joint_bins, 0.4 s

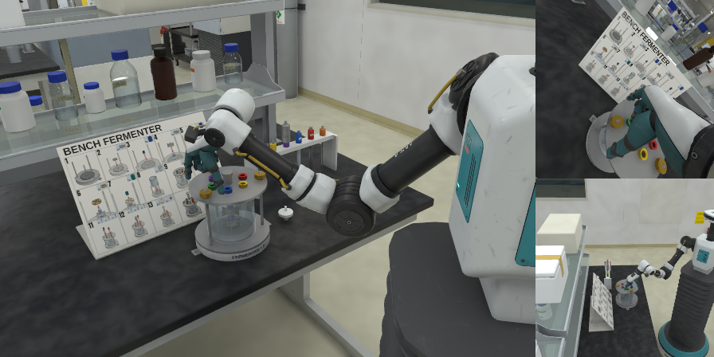R joints 33 12 94 -6 -94 26, 558 -352 211, 0 1 -100, 85 -52 0, 72, tips 15 -12 123, 16 106 123, 6 44 75, -10 41 65, -22 39 59. Torso joints 448. Base. Camera 216 544 710, 18 -87 -46, -98 -19 -4

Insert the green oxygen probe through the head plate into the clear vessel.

132 138 129 137 123 125 137 128 142 130 128 113 129 128 128 128 128 128 128 128 128 128 128 128 128 128
